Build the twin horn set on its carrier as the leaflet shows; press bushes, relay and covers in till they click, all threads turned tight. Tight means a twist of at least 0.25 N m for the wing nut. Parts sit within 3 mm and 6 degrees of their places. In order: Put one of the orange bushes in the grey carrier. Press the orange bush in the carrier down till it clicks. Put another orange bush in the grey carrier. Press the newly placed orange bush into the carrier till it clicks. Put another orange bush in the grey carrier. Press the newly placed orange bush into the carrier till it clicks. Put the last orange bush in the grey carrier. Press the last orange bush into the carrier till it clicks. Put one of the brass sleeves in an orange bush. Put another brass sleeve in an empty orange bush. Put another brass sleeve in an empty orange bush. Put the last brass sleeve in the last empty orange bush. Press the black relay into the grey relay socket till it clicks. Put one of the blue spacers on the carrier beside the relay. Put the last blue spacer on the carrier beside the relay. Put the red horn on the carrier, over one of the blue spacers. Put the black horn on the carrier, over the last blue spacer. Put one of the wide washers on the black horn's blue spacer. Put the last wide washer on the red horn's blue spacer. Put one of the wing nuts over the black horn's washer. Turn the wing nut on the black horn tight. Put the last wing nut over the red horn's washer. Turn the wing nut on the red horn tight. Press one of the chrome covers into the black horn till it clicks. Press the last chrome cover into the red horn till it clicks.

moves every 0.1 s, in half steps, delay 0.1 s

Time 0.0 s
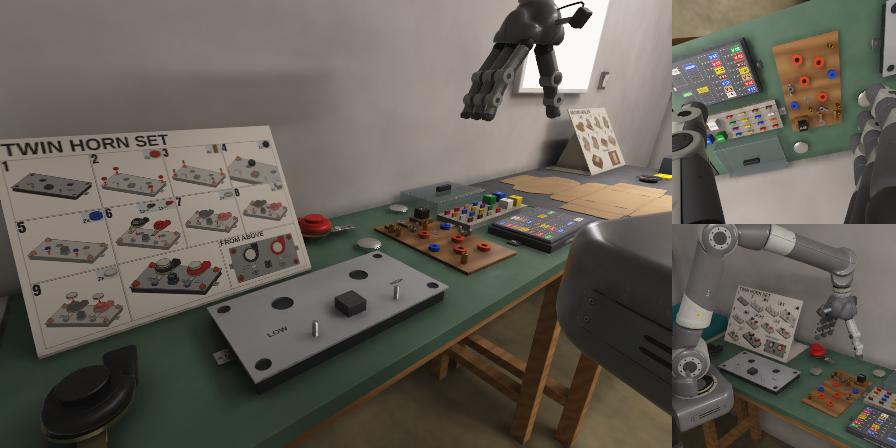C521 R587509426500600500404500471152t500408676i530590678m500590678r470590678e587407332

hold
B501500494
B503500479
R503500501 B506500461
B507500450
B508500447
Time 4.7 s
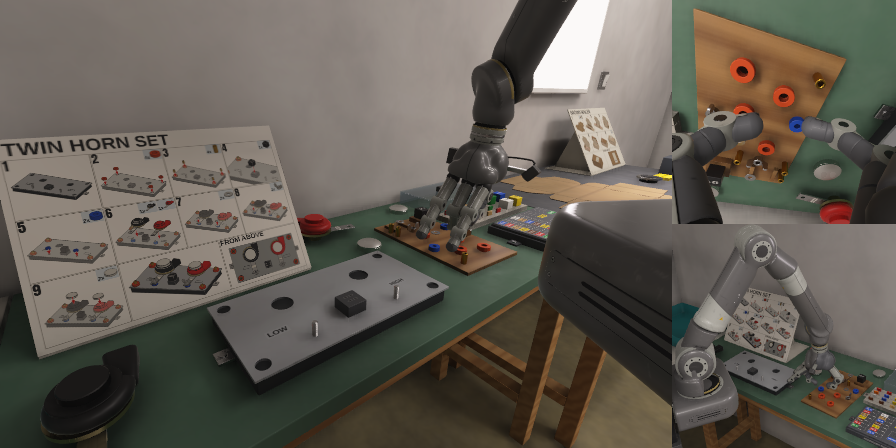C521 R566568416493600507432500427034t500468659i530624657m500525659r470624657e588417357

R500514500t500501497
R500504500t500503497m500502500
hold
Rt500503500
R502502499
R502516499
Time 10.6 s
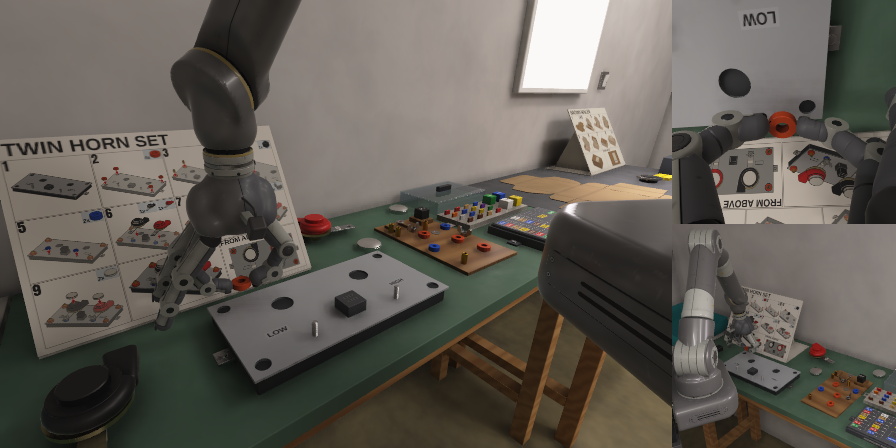C521 R462570361496600509411500454024t500474658i530605671m500521660r470605671e527427327

R486518493501500502500
hold
R502500499
hold
hold
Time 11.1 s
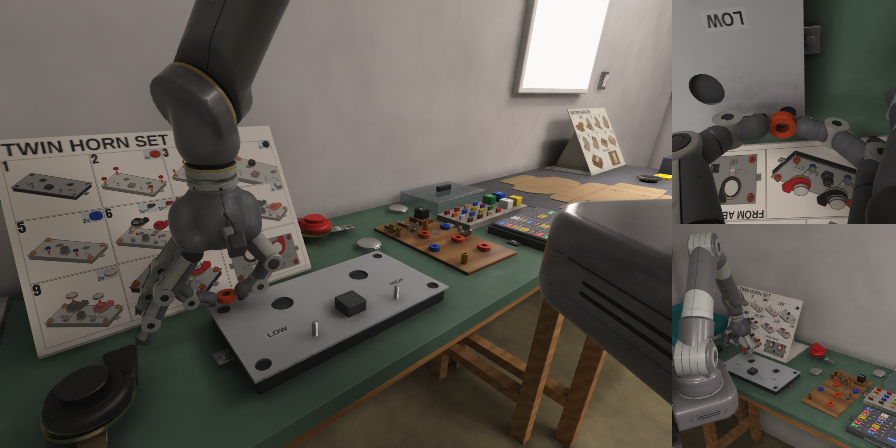C521 R459573359495599509411500454024t500474658i530605671m500521660r470605671e523430326

hold
R501498502
R501498502
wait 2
R497506499
R493514499
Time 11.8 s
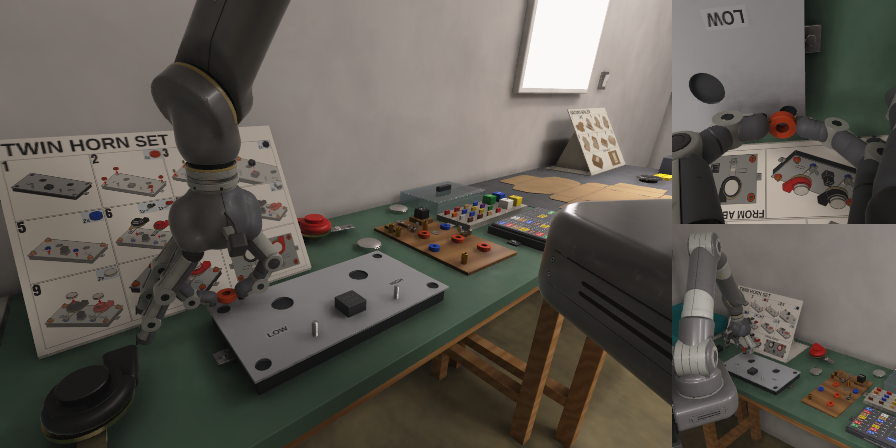C521 R459573359495599509411500454024t500474658i530605671m500521660r470605671e523430326

R493516499
R496514500
hold
R500502500
hold
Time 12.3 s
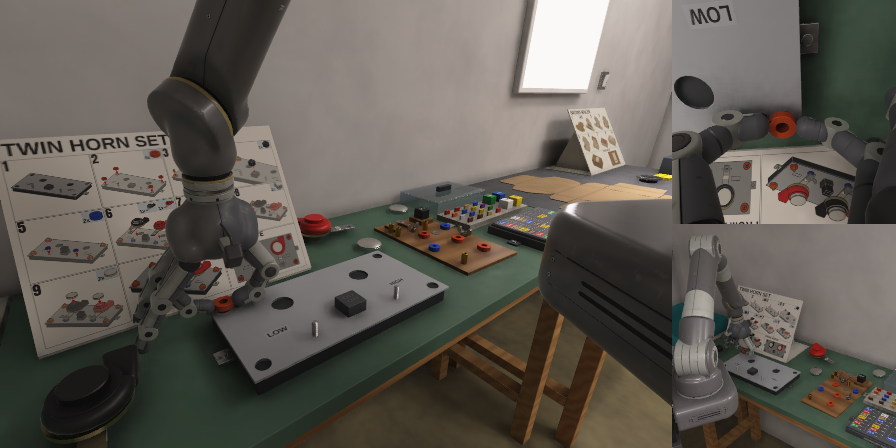C521 R458576359495599509411500454024t500474658i530605671m500521660r470605671e521433327

hold
R500498500t500501500m500498499
Rt500500499m500499500
R502496499t500498500m500501500
R502496499t500497500m500503500
R500494500t500496500m500504500
R500494500t500497500
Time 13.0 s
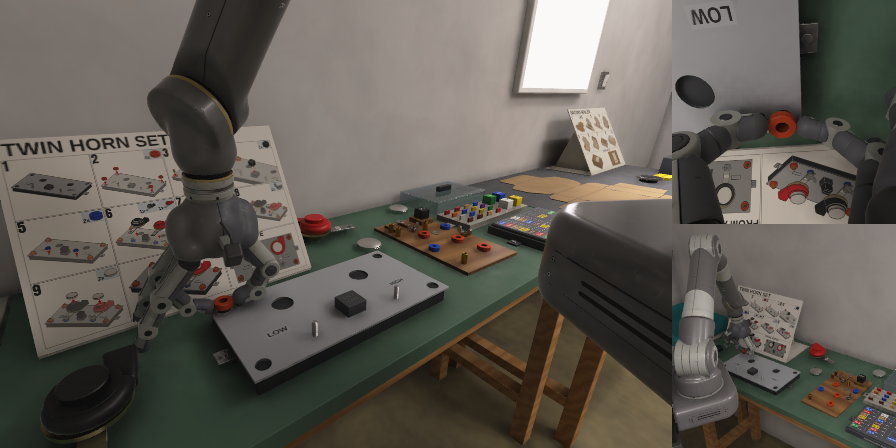C521 R458576359495599509411500454027t500472658i530605671m500523660r470605671e521432327

R500488500t500499500i500509494m500503500r500509494
R500484500i500514491r500514491
Ri500515490r500515490
Ri500510492r500510492
Ri500506495r500506495
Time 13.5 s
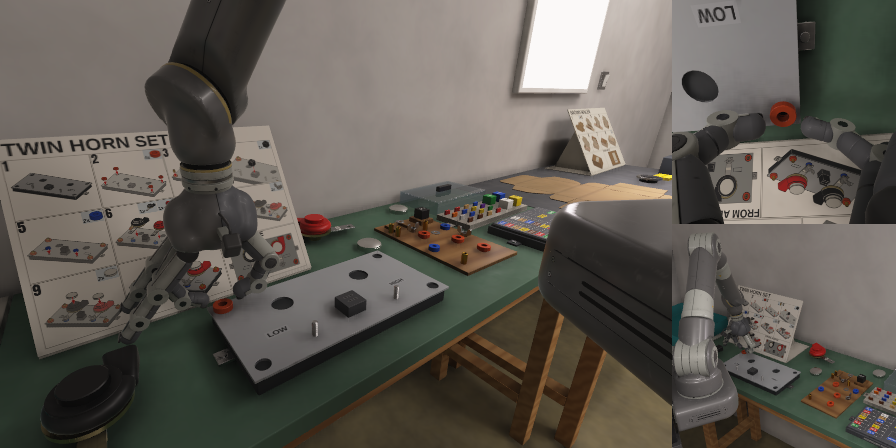C521 R458573359495599509411500454033t500470657i530618663m500527660r470618663e522431326

hold
Rt500505500i500502498m500496500r500502498
R501500502497500497500t500512500i500501499m500488500r500501499
R501500502492500497500m500488500
R501500502490500496500t500510500m500495500
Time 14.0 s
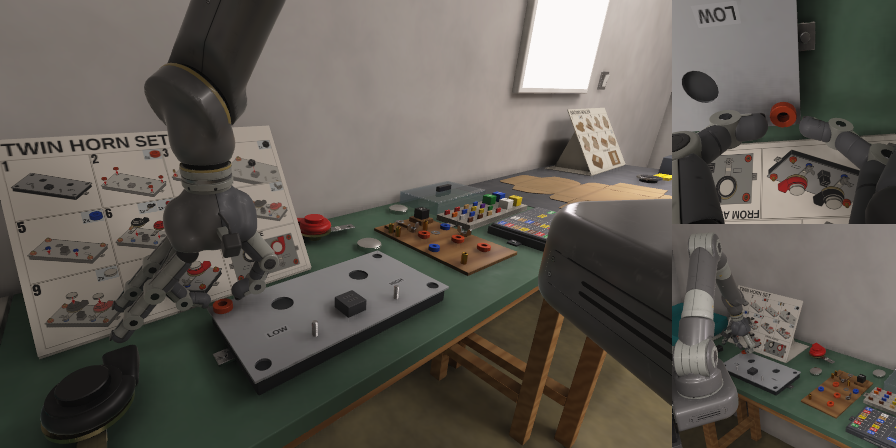C521 R458573359496600508411500454025t500474658i530624658m500523660r470624658e522431327

R501500502491500495500t500502500m500499500
R500502500492500497500t500497499i500498502m500497498r500498502
R498504501494500496500t500499500i500500499m500497500r500500499
R501506502t500499500i500499500m500499500r500499500
R500510500t500503499i500498502m500497499r500498502
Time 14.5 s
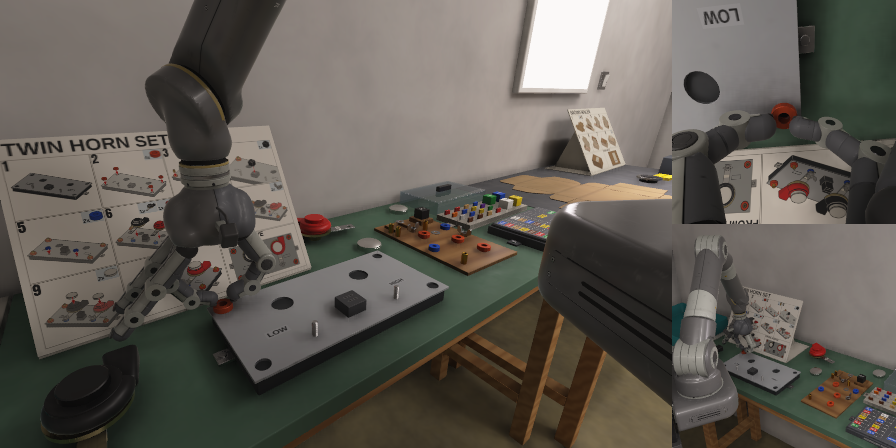C521 R458574359500600501411500454011t500480658i530624658m500515659r470624658e521434332

R500510500t500501500i500503497m500499500r500503497
R502514499498500501500t500502499i500503498m500497499r500503498
R502518499t500501500i500499501r500499501
R502522499i500496503r500496503
Ri500494505r500494505
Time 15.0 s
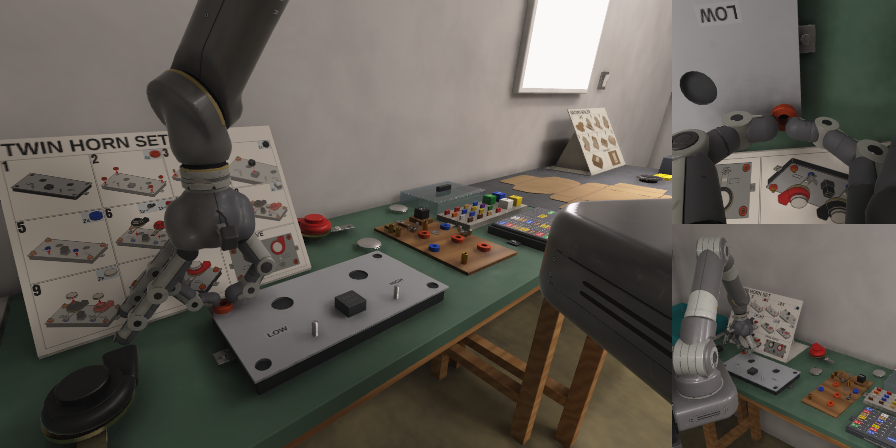C521 R458575359500600500411500454006t500483655i530621660m500512657r470621660e521435333

Ri500495504r500495504
Ri500495504r500495504
Ri500498502r500498502
R502516499
R502506499t500497502i500502498m500504502r500502498
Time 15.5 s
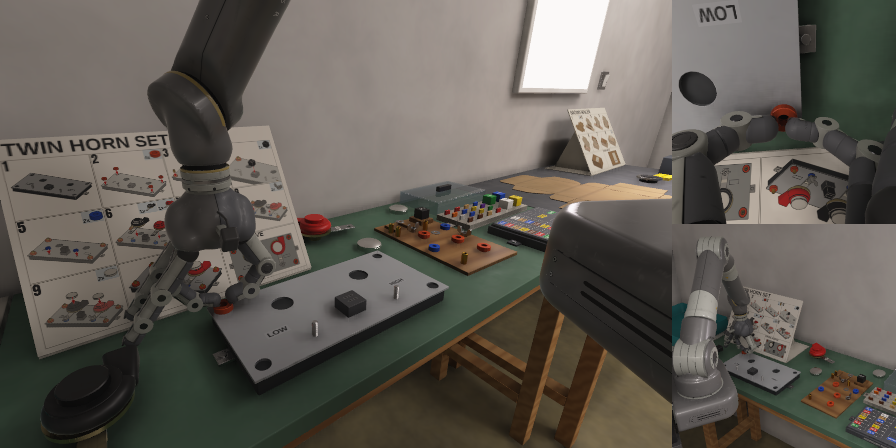C521 R458575359500600500411500454006t500482655i530614666m500512657r470614666e521435333

R502492499t500491503i500508493m500511503r500508493
R502462499t500487504i500510492m500516503r500510492e513478484
R507434501t500489502m500514502
R539432517i500509493r500509493
R576450539500498500500
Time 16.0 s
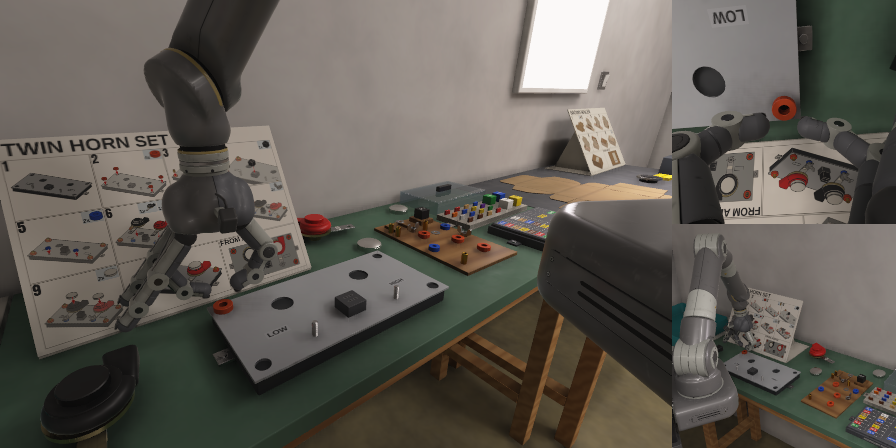C521 R458567359500600500411500454029t500472658i530620662m500525660r470620662e524430330

R598474551500496500500i500503497r500503497
R608492554499496498500t500499500
R610500553499496498500
R608500554499496498500i500504497r500504496
R608500554502496499500r500504496
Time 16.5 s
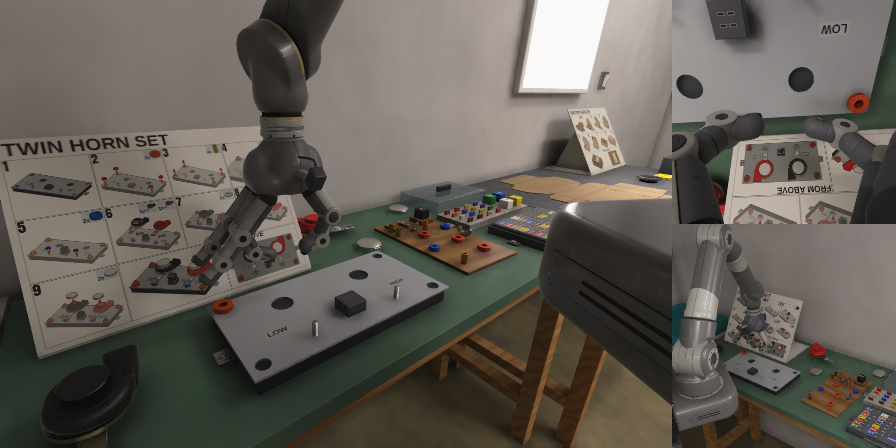C521 R484561372500600500413499451036t500469658i530622660m500529660r470622660e541419335

R608500554502496499500i500502498e546482514
R608500554499496498500e545486515
R608500554499496498500
R610500553499496498500r500505496
R610500553499496498500
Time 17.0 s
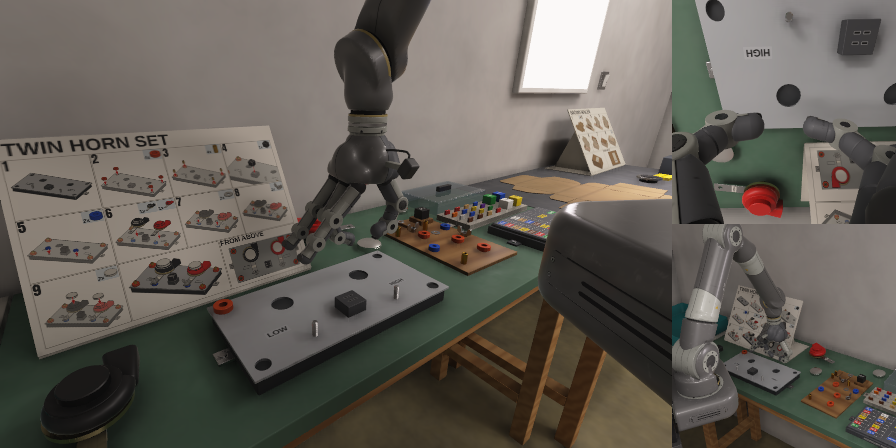C521 R514561387500600500415500447036t500469658i530625657m500529660r470622660e555414340

R608500554502496499500r500503497
R608500554502496499500
R608500554499496498500r500499500
R608500554499496498500
R608500554502496499500
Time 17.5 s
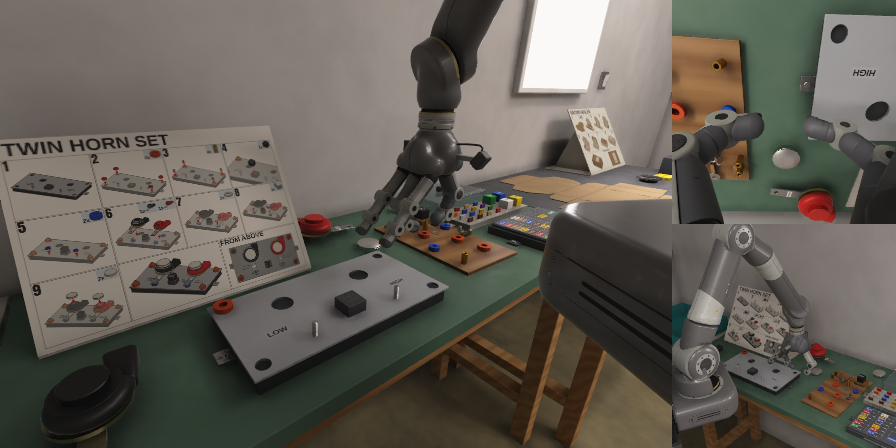C521 R547560403500600500418499443036t500469658i530624657m500529660r470624657e572413348

R607500552502496499500r500501500e537506522
R607504552499496498500r500500501
R599512549499496498500r500500501
R576528539
R548542524
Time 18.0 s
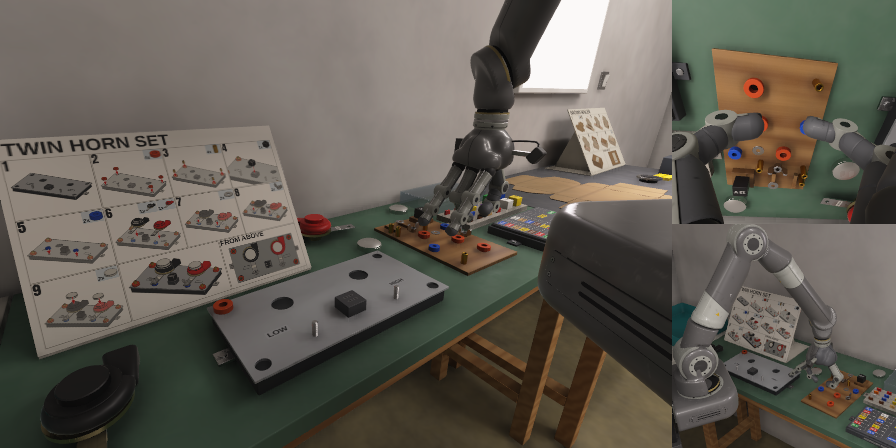C521 R573562416500600499420499440036t500469658i530624657m500529660r470625657e581416355

R522548511r500501499
R506546504
R500528500
R500508500502498499500
hold
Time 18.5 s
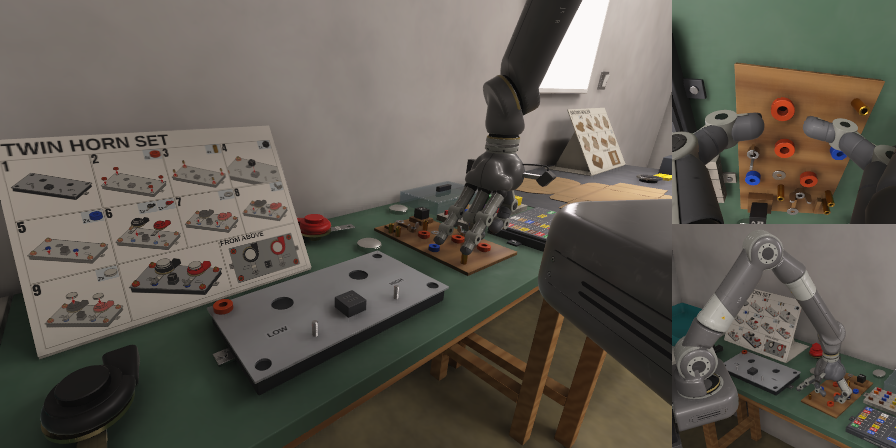C521 R580573420500600499420500440036t500469658i530624657m500529660r470623658e583422364

hold
R496514501
R494530502
R496536501
R498530501
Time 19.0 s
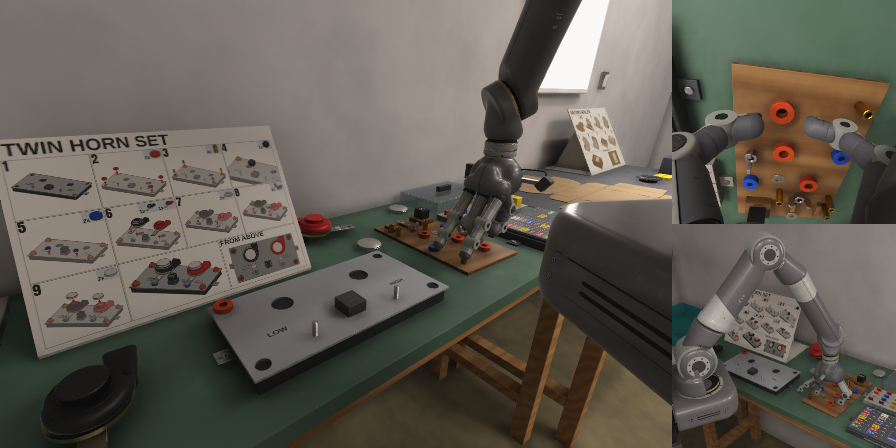C521 R580576420500600500421500439036t500469658i530624657m500529660r470623658e583424366

R500522500
R500516500
hold
R502502499
hold
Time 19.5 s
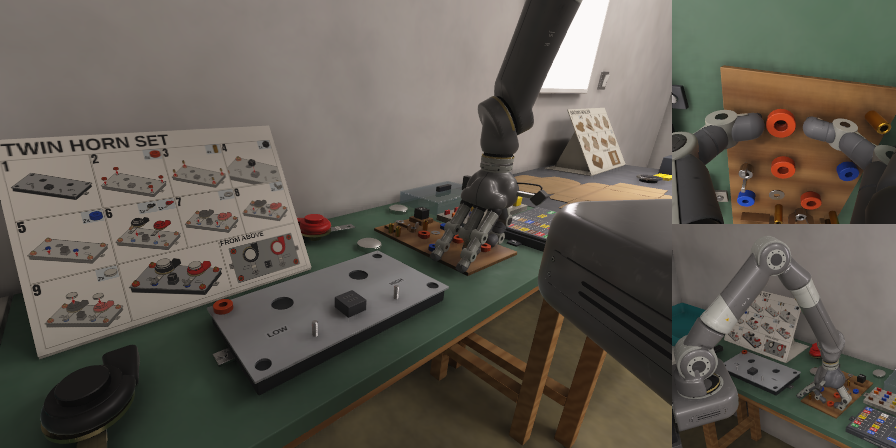C521 R579581420500600500420500439036t500469658i530624657m500528660r470623658e583427370

hold
Rt500505500m500496500
hold
Rm500496500
Rt500503500m500496500
Rm500496500
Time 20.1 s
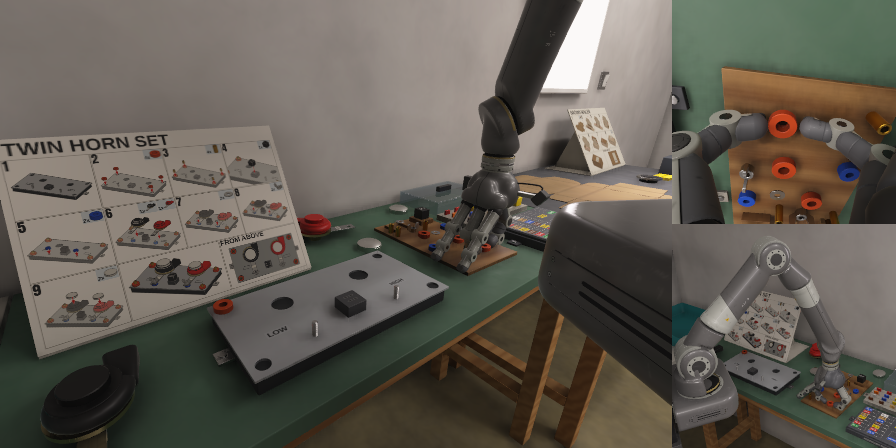C521 R580581420500600500420500439029t500473658i530624657m500525659r470623658e583427370

Rt500503500m500496500
Rt500498500m500500501
Rt500500499i500498502m500498499r500499500
Rt500501499i500493506m500497499r500496503
Rt500503499r500495504
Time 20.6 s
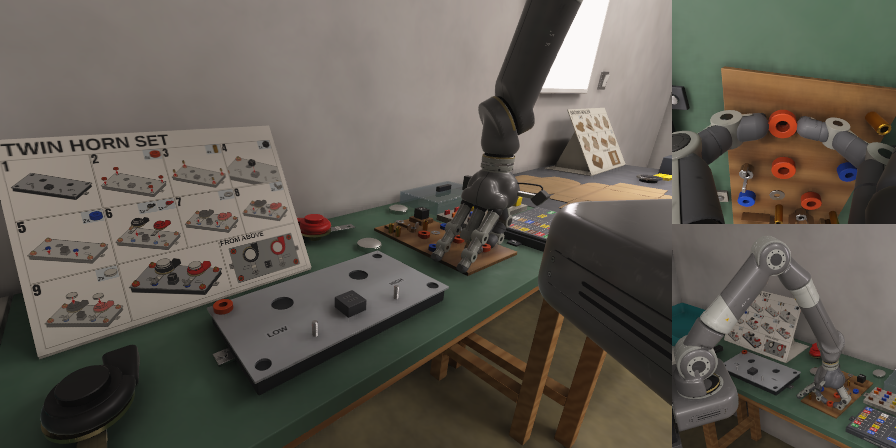C521 R580581420500600500421500439025t500473657i530624658m500522659r470621660e583427370

R500480500i500492506m500497499r500497503
R500446500i500493505r500499501
R484424487i500493505m500497499e490454444
R455426462500496500500i500492505r500499501e477450432
R426450439500494500500e470458435
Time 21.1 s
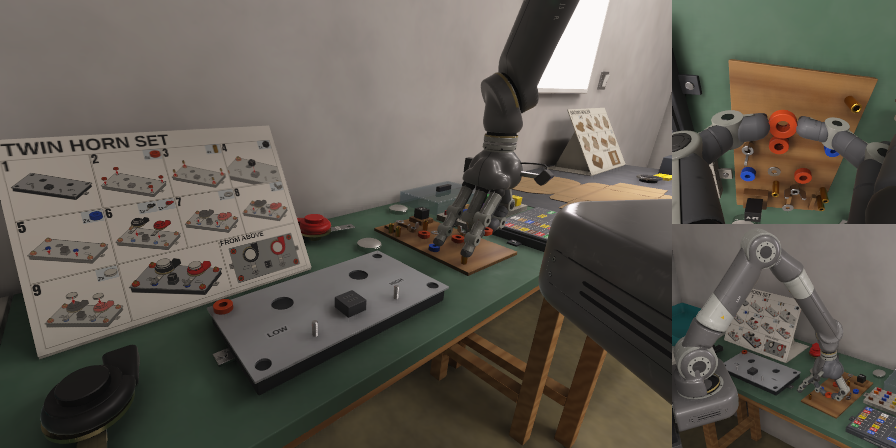C521 R577569418500600501421500439024t500474657i530612667m500521659r470615665e582421362

R411478423500492500500i500495503m500496499e463470446
R406496417498490501500
R405500418498490501500
R403500418498490501500
R405500418500490500500
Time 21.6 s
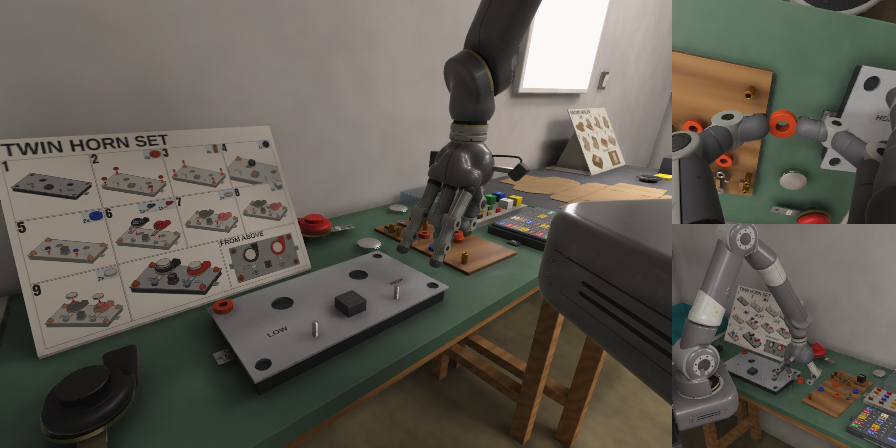C521 R552565396500600501426500433023t500474657i530606670m500521660r470614666e573413347

R404500416500490500500
R404500416498490501500
R405500418498490501500
R404502416498492501500
R404500416498492501500e455504464
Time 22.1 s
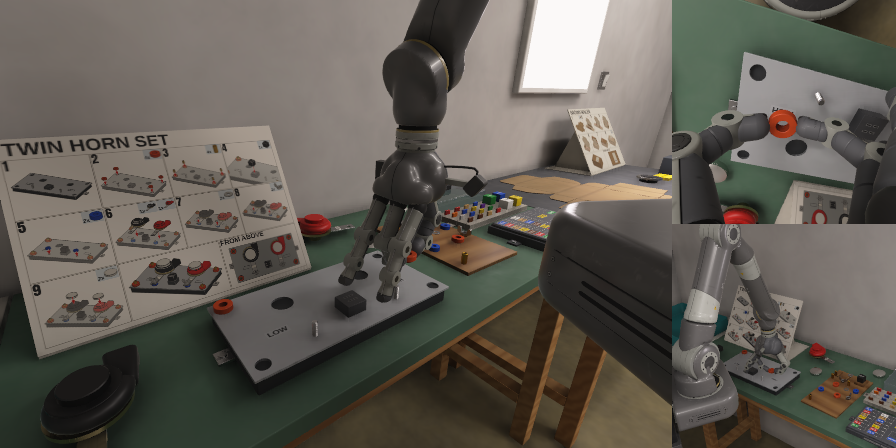C521 R525565373501600501433501426023t500474657i530606671m500521660r470614666e562411337

R405500418498490501500e454506465
R405500418499490503500
R405500418499490503500
R404500416500490500500
R404500416500490500500
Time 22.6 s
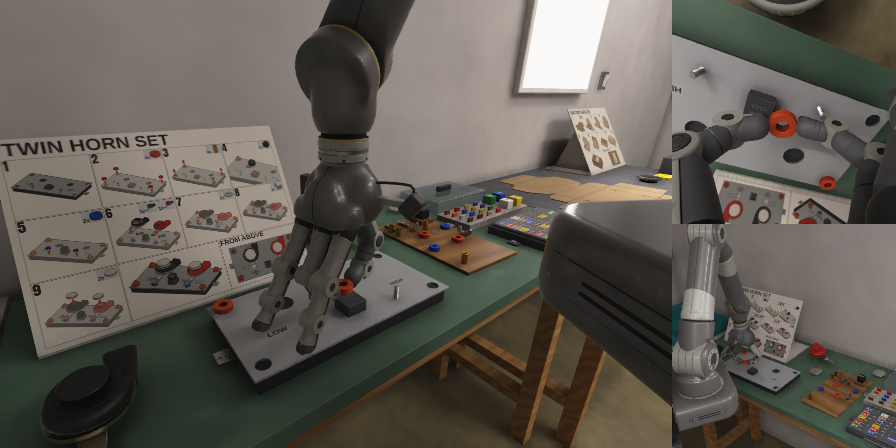C521 R499565350500600500440501420023t500474657i530606671m500521660r470614666e549413328

R410504420498490501500
R421512431499492503500
R441526450499494503500
R467540472
R490536491
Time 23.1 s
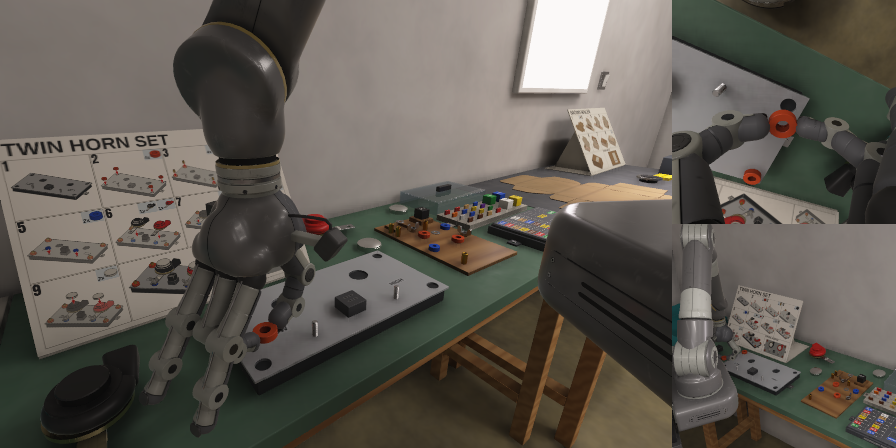C521 R478569332501600500445501416023t500474657i530606671m500521660r470614666e535419321

R499518498
hold
hold
hold
R501506502
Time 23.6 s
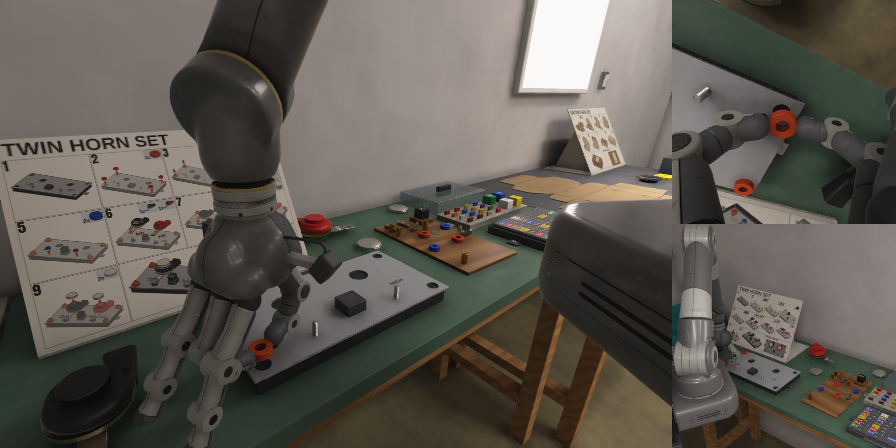C521 R477573331500600500446500416023t500474657i530606671m500521660r470614666e531422322

R501514502
R503516501
R503512501
R503506501
hold
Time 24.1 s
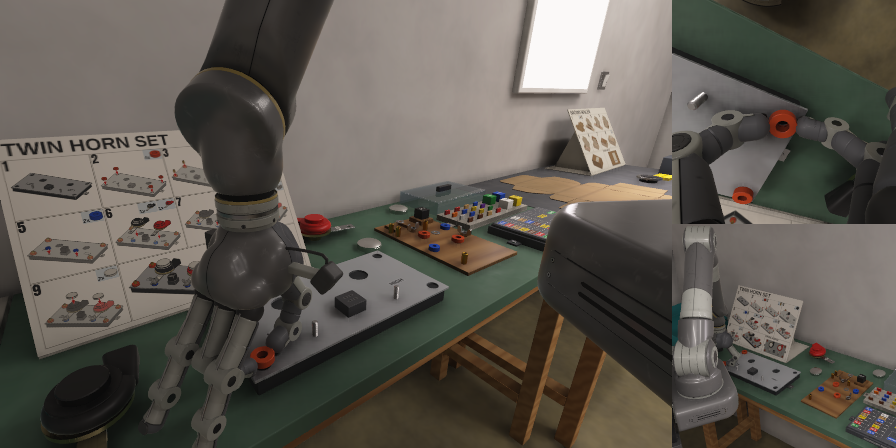C521 R477576331500600500446500416023t500474657i530606671m500521660r470614666e530423323

R500500500
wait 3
Rt500501500m500498499
R500498500t500501500m500499500
R500496500t500498500m500502500
R500496500t500497500m500503500
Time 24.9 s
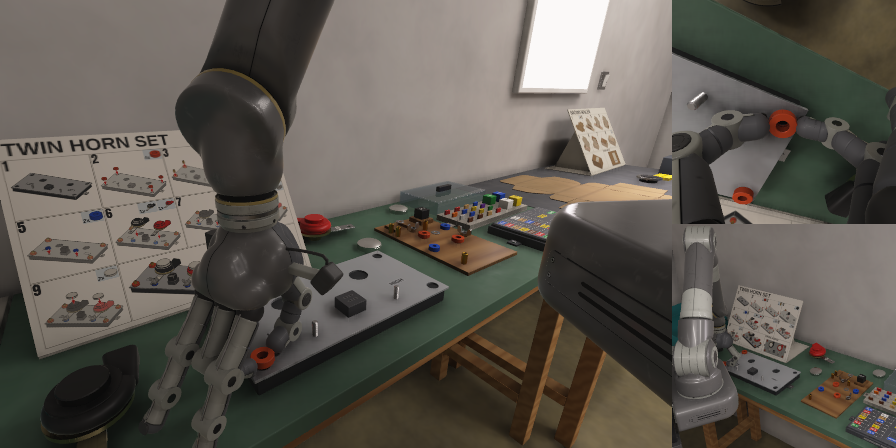C521 R477576331500600500446500416025t500474658i530606671m500522660r470614666e530423323

R500496500t500496500m500504500
R500494500
R500488500t500499500i500509494m500503500r500505496
R502484499i500514491r500507494
Ri500514490r500507494
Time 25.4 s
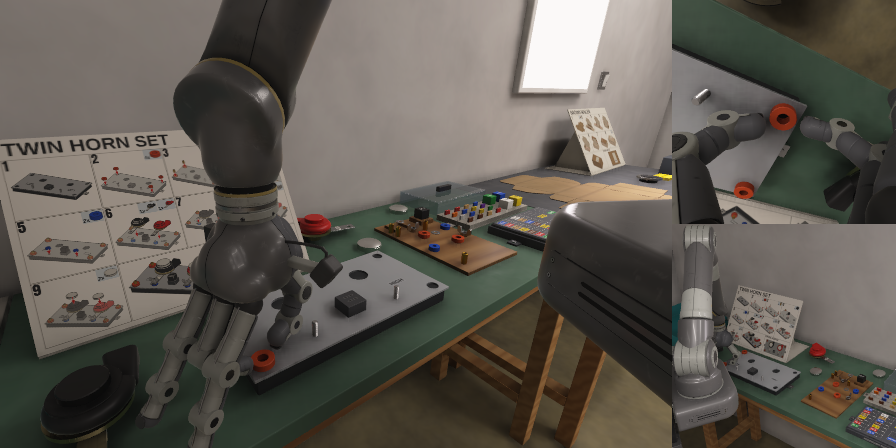C521 R477574331500600500446500416032t500471658i530610668m500526660r470616664e531422322

Ri500510492r500506495
Rr500504496
Rr500503497
Rt500504500i500505496m500496500
Rt500512500m500488500
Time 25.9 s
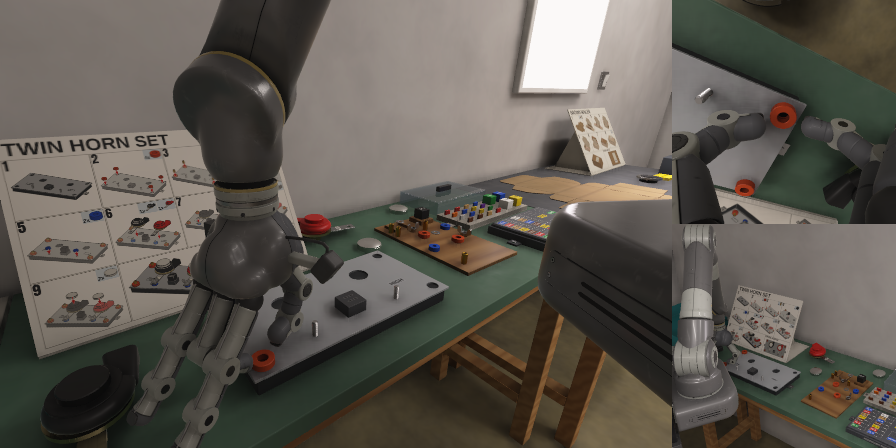C521 R477573331500600500446500416033t500471658i530621661m500527660r470621660e532422322

Rm500488500
Rt500510500m500495500
Rt500502500m500499500
Rt500497499i500498501m500497498r500503498
Rt500499500i500500499m500497500r500504496
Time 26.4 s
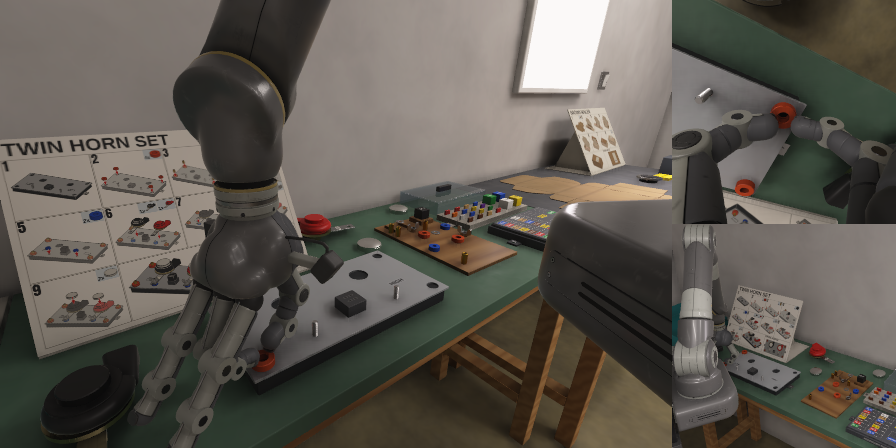C521 R477573331500600500446500416012t500482658i530624657m500517660r470621661e532422322

Rt500499500i500501499m500499500
Rt500502499i500497503m500497499r500498501
Rt500501500i500501500m500499500r500501499
Rt500502499i500497503m500497499r500498502
Rt500503500i500502498m500500501r500502498
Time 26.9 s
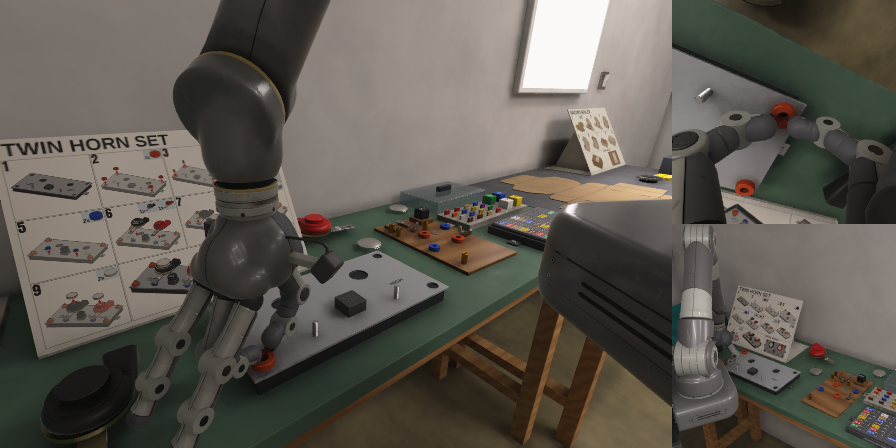C521 R477573331500600500446500416008t500481657i530624658m500513659r470623658e532422322

Rt500501500i500500499m500499500r500500501
R500502500t500502501i500502498m500501501r500502498
Rt500501500i500501500m500498500r500500501
Ri500501499m500501500r500501499
R501502502t500501500m500501500
R503506501i500501499
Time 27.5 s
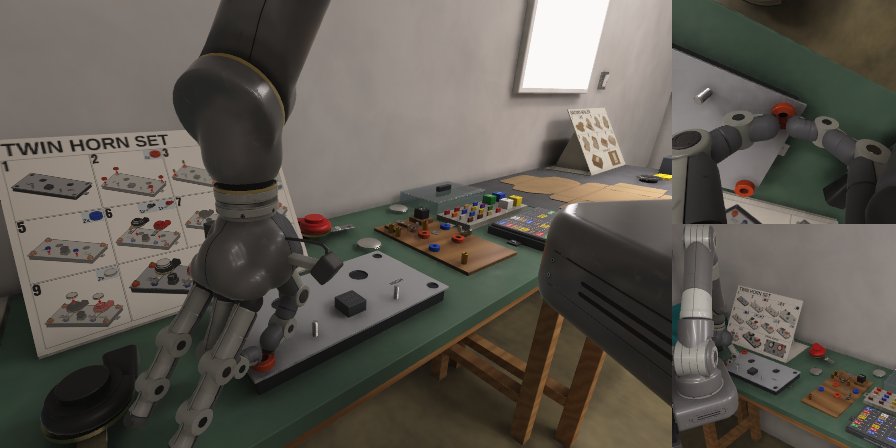C521 R477573331500600500446500416005t500483658i530625657m500512660r470624658e531422322

R502510499i500505496
R500512500i500505496
R500516500i500502498m500500501
R500520500m500499500r500499501
R501524497t500501500i500496503m500497500r500494505
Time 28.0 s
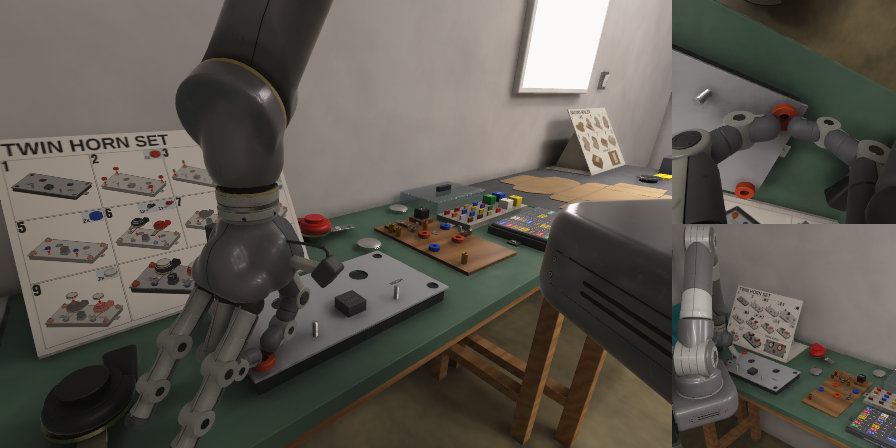C521 R477574331500600500446500416006t500484656i530625657m500514659r470625657e531422323

R501524497i500495504r500493506
Ri500495504r500492506
Ri500498502r500492506
Rr500492506
R502518499r500494504
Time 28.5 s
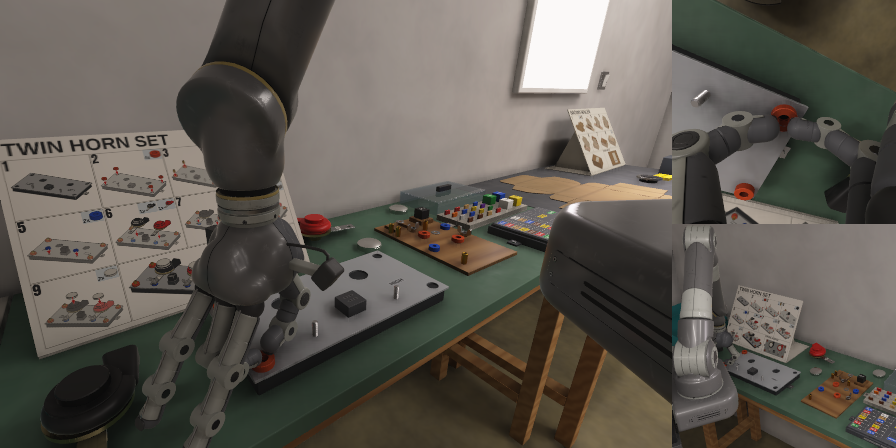C521 R477575331499600500446500416007t500483655i530614666m500513657r470616664e530423323

R502504499t500498502i500503498m500502502r500499500
R502486499t500491503i500507494m500509503r500509494e509492490
R502454499t500486502m500515502r500512491e528474484
R505426502500504500500m500513501r500511491
R520434522500524500500i500505496
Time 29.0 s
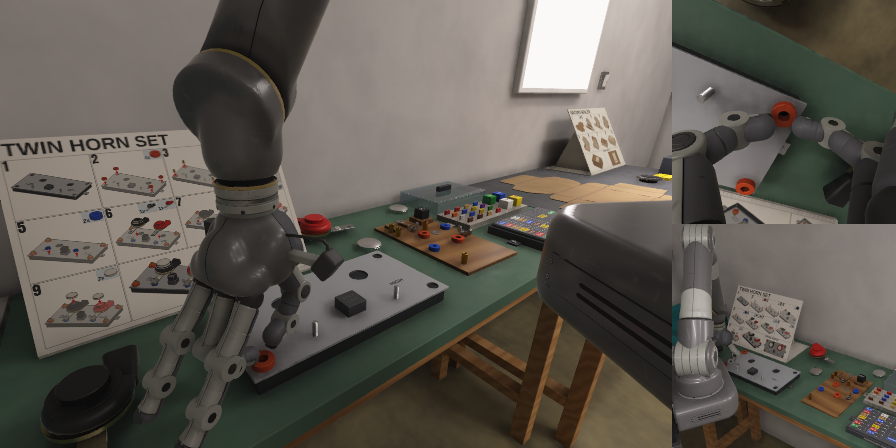C521 R477570331500600500446500416020t500477658i530618663m500521660r470620661e533420321

R535458540500550500500t500496500r500505496
R547480552499572498500i500505496
R555492558499584498500i500504496
R559500562500588500500i500503497r500504496
R558502565500588500500
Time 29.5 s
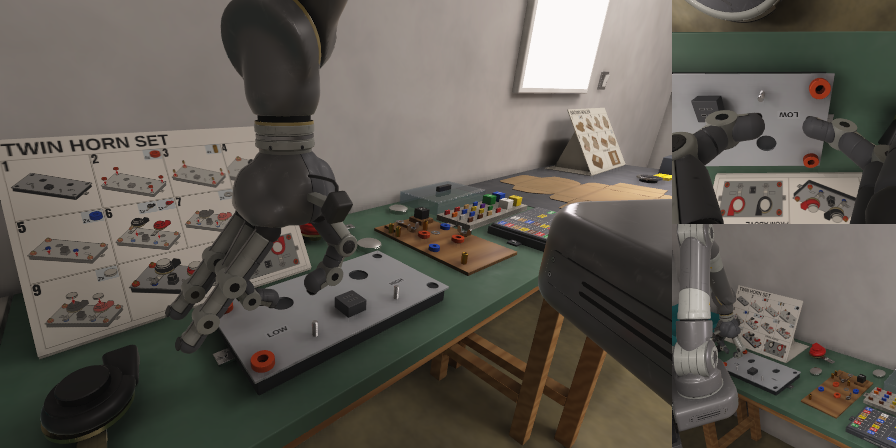C521 R488560342500600500411500454036t500469658i530623659m500528660r470622659e544413320

R560502564499588498500
R560500564499588498500r500504496e509496501
R560500564502588499500
R560500564502588499500
R560502564500588500500
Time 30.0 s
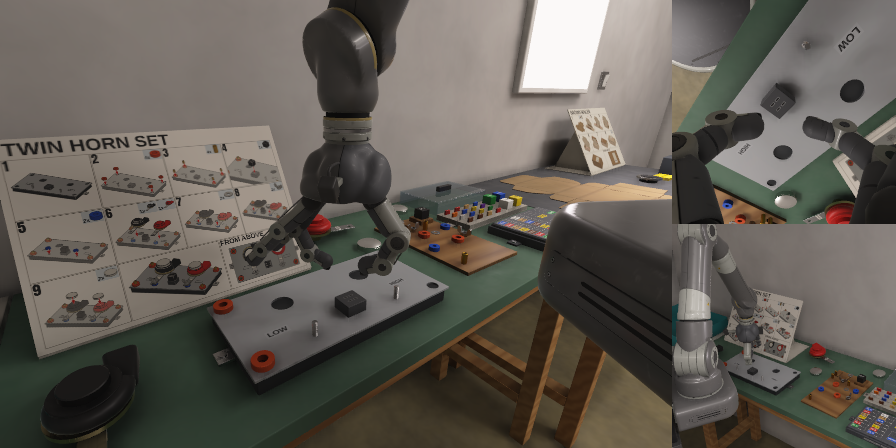C521 R504560360500600500407500538036t500469658i530624657m500528660r470622660e548411321

R558502565500588500500
R560502564502588499500
R560500564502588499500
R560500564500588500500e486510514
R561502566500588500500e481514518
